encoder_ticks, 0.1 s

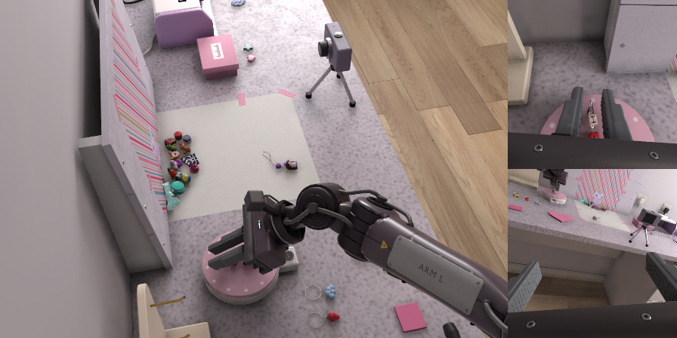R joints -22 18 9 107 -77 13 156, 341 -78 176, 27 95 -14, 88 -19 43, 110. L joints -16 35 16 75 26 -50 -124, 345 737 72, 12 81 -58, 99 -14 0, 18. Torso joints 796. Camera -159 736 871, 64 -9 -76, -19 -98 -4
1796,2254,2156,3265,1172,2190,3820,110,1871,2444,2234,2899,2339,1479,633,18,796

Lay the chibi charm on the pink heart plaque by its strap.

1796,2254,2156,3265,1172,2191,3820,110,1840,2448,2233,2971,2365,1428,621,33,796
